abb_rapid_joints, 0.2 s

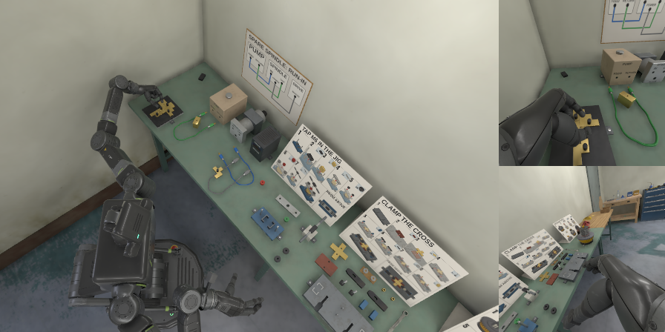R joints 93 54 -45 139 -121 108 -51, 430 -185 1169, 59 50 -63, 68 -73 4, 96, tips 15 -12 123, 21 106 124, 4 106 125, -13 107 122, -28 104 102. L joints 119 131 -79 58 106 -81 -15, 52 783 960, 46 -33 -82, -64 -77 -4, 11, tips 14 -28 125, 15 -65 126, 7 -44 68, -10 -41 61, -22 -40 55. Torso joints 241. Base. Camera 313 -316 2282, 12 47 -87, 99 -7 10
T_ROB_R: MoveAbsJ [93.4,53.6,-45.0,138.9,-121.3,108.1,-50.7], vmax, fine, tool0;
T_ROB_R: g_MoveTo 96.0;
T_ROB_R: Set_thumb [14.9,-12.0,123.1];
T_ROB_R: Set_index [21.1,105.6,124.2];
T_ROB_R: Set_middle [3.9,106.3,125.3];
T_ROB_R: Set_ring [-12.5,106.7,121.6];
T_ROB_R: Set_little [-28.2,104.4,102.2];
T_ROB_L: MoveAbsJ [118.7,131.5,-78.9,57.9,105.8,-80.7,-15.0], vmax, fine, tool0;
T_ROB_L: g_MoveTo 10.8;
T_ROB_L: Set_thumb [14.4,-28.5,124.7];
T_ROB_L: Set_index [14.9,-65.0,125.9];
T_ROB_L: Set_middle [6.7,-43.6,68.2];
T_ROB_L: Set_ring [-9.9,-41.0,61.4];
T_ROB_L: Set_little [-21.6,-40.1,55.4];
Set_torso [240.6];
Set_base [0.0,0.0,0.0];

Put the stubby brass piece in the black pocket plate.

T_ROB_R: MoveAbsJ [93.4,53.5,-45.1,138.8,-121.4,108.1,-50.7], vmax, fine, tool0;
T_ROB_L: MoveAbsJ [113.7,132.8,-72.0,56.3,107.3,-85.9,-15.6], vmax, fine, tool0;
T_ROB_L: g_MoveTo 11.4;
T_ROB_L: Set_thumb [14.5,-28.1,124.7];
T_ROB_L: Set_index [14.7,-65.1,125.9];
T_ROB_L: Set_middle [6.6,-43.8,70.7];
T_ROB_L: Set_ring [-10.0,-40.6,63.5];
T_ROB_L: Set_little [-21.7,-40.2,57.6];
Set_base [0.1,0.1,0.0];
